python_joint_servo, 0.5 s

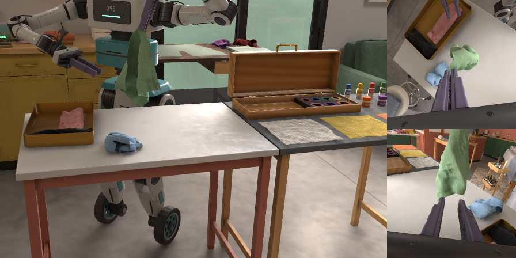R joints 70 37 -88 108 -53 28 -60, 389 104 206, -8 94 -34, 100 8 0, 28. L joints 108 75 -64 111 116 -108 -45, 372 319 397, 22 -26 -94, -98 -2 -22, 2. Torso joints 387. Base. Camera 1747 1252 618, -83 -43 -35, -47 88 3
right.servo_j([1.225, 0.654, -1.537, 1.883, -0.920, 0.481, -1.053])
right.gripper.move(0.028)
left.servo_j([1.891, 1.315, -1.122, 1.932, 2.019, -1.885, -0.784])
left.gripper.move(0.002)
torso.move(0.387)
base.move(0.000, 0.000, 0.000)

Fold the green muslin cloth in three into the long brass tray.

left.servo_j([1.891, 1.314, -1.122, 1.932, 2.019, -1.886, -0.783])
left.gripper.move(0.000)
